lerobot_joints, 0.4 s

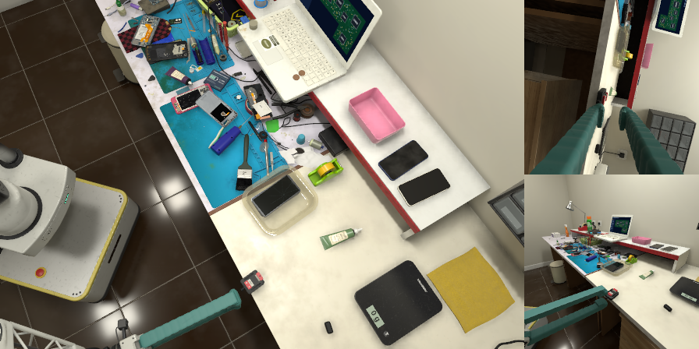R joints 31 38 122 -75 -79 -75, 965 -91 49, 75 65 -10, 2 12 99, 34. Torso joints 165. Camera 1048 -115 1179, -8 35 -93, 96 27 1
{"j1.pos": 31.0, "j2.pos": 38.1, "j3.pos": 121.6, "j4.pos": -75.0, "j5.pos": -78.7, "j6.pos": -74.8, "grip.pos": 18, "t1.pos": 164.6}

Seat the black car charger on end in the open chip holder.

{"j1.pos": 26.9, "j2.pos": 26.8, "j3.pos": 122.1, "j4.pos": -74.1, "j5.pos": -59.0, "j6.pos": -74.1, "grip.pos": 18, "t1.pos": 164.4}
